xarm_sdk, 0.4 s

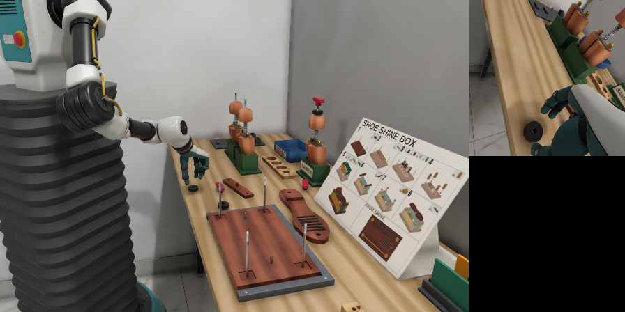R 227 -343 49, 0 0 -100, 100 3 0, 46, tips 15 16 124, 24 77 126, 6 78 125, -10 40 66, -21 39 60. Base. Camera -699 -1090 536, 80 50 -33, 53 -85 -1
arm.set_servo_cartesian([226.8, -342.5, 48.5, -180.0, -0.3, 91.5])
arm.set_gripper_position(411)
arm.move_thumb(15.0, 16.1, 124.3)
arm.move_index(23.9, 77.4, 125.7)
arm.move_middle(6.4, 77.8, 125.3)
arm.move_ring(-9.5, 40.0, 66.4)
arm.move_little(-21.4, 38.9, 59.6)
base.move(0.0, 0.0, 0.0)

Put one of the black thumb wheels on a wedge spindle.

arm.set_servo_cartesian([227.3, -341.7, 36.4, -180.0, -0.3, 91.5])
arm.set_gripper_position(413)
arm.move_thumb(15.0, 15.9, 124.3)
arm.move_index(24.0, 77.6, 125.7)
arm.move_middle(6.3, 78.0, 125.7)
arm.move_ring(-9.6, 40.0, 66.5)
arm.move_little(-21.3, 38.9, 59.6)
